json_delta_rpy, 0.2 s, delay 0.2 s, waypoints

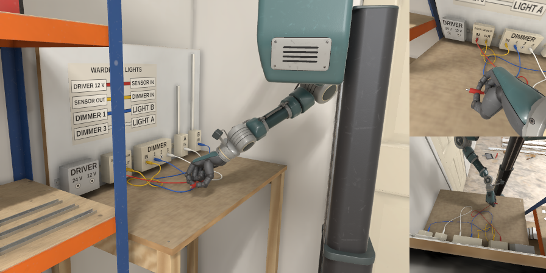R 336 -233 43, 18 43 -88, 92 -40 -1, 1, tips 18 34 106, 19 56 107, 7 45 64, -10 41 57, -22 41 52. Base. Camera 12 766 442, 28 -94 -21, -96 -29 2

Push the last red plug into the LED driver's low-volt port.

{"arm": {"position": {"x": 77.5, "y": 27.8, "z": 19.3}, "rotation": {"roll": 0.0, "pitch": 2.9, "yaw": -27.5}, "grip": 0.00, "thumb": {"thumb_x": 0.0, "thumb_y": 4.1, "thumb_z": -1.9}, "index": {"index_x": 0.6, "index_y": -3.6, "index_z": -1.9}, "middle": {"middle_x": 0.0, "middle_y": -0.9, "middle_z": 1.2}, "ring": {"ring_x": -0.4, "ring_y": 1.6, "ring_z": -0.4}, "little": {"little_x": 0.4, "little_y": -0.2, "little_z": -0.3}}, "base": {"forward": -0.1, "left": -0.5, "turn_left": 0.0}}
